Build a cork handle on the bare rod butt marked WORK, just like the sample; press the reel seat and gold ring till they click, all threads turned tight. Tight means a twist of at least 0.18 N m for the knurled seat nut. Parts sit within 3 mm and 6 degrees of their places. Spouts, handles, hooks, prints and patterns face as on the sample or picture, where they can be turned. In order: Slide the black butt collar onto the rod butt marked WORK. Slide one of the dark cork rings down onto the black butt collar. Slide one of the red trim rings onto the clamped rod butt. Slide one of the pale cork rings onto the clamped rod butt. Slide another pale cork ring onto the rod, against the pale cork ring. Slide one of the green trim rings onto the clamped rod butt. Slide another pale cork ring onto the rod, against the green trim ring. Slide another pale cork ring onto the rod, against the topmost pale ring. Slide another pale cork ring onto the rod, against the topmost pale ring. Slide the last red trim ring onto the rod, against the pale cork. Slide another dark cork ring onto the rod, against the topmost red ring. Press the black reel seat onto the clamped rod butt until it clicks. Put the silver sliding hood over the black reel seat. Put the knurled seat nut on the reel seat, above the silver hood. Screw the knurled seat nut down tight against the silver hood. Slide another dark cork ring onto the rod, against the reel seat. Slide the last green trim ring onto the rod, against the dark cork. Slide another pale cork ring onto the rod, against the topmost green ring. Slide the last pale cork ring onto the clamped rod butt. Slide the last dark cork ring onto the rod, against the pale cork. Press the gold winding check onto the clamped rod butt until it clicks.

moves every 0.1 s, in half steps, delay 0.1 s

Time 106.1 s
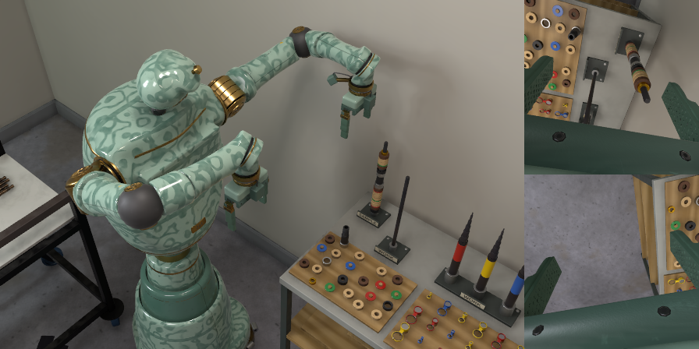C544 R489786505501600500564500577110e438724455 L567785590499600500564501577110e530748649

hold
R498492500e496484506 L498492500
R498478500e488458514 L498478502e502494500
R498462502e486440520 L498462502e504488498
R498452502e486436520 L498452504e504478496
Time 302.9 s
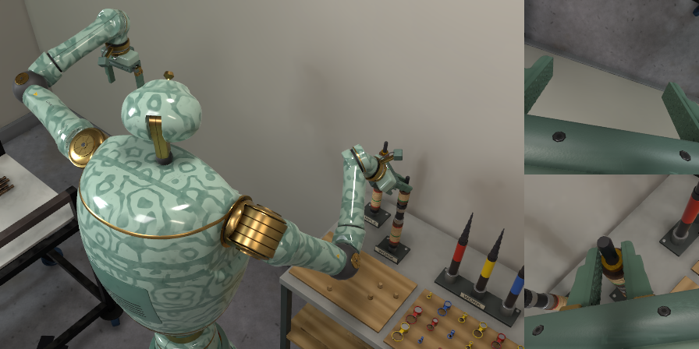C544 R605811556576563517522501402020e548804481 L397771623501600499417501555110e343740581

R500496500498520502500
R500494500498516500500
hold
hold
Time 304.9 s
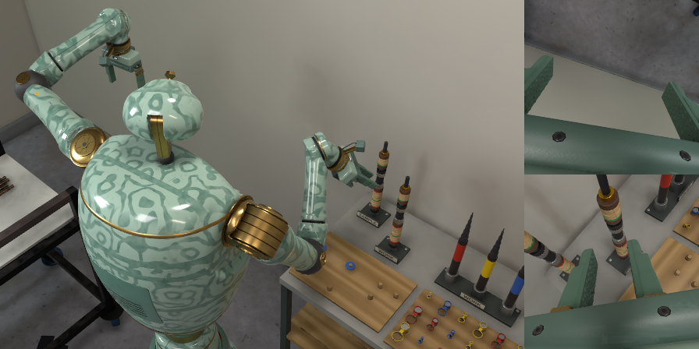C544 R578803553576564509512500401031e527813492 L397771623500600499417501555110e343739581

hold
hold
hold
hold
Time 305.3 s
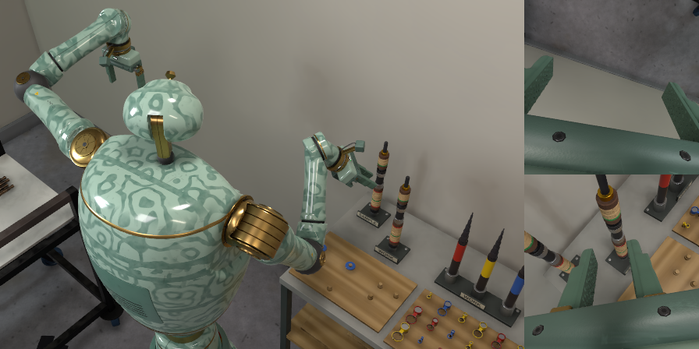C544 R578803553576565509512500401031e527813492 L397771623500600499417501555110e343739581

hold
hold
hold
hold
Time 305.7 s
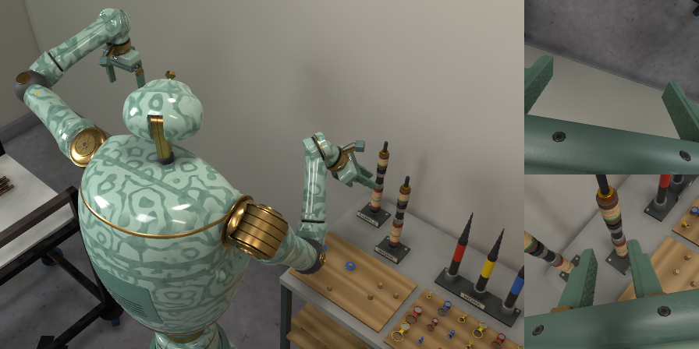C544 R578803553576565509512500401031e527813492 L397771623500600499417501555110e343739581

done
